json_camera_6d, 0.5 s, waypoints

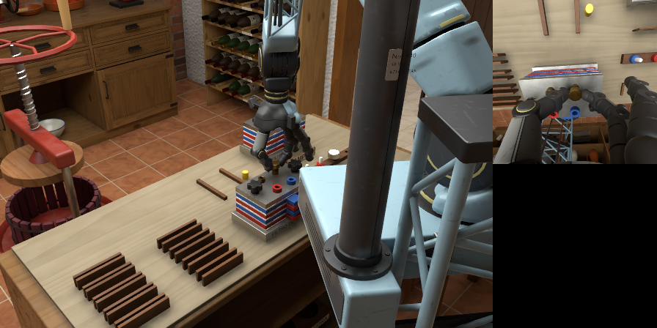R 76 -8 1284, 1 86 51, 80 -31 51, 19, tips 0 -22 176, 30 97 176, 0 20 177, -30 95 176. Base. Camera 810, -1 -86 -51
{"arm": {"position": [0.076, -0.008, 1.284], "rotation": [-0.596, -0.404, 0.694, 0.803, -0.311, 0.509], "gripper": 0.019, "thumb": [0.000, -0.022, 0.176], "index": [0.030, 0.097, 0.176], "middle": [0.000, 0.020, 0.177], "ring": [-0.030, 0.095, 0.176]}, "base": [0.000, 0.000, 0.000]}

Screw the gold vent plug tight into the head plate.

{"arm": {"position": [0.076, -0.007, 1.283], "rotation": [-0.604, -0.400, 0.689, 0.797, -0.314, 0.516], "gripper": 0.021, "thumb": [0.000, -0.023, 0.176], "index": [0.030, 0.096, 0.176], "middle": [0.000, 0.022, 0.177], "ring": [-0.030, 0.094, 0.177]}, "base": [0.000, 0.000, 0.000]}
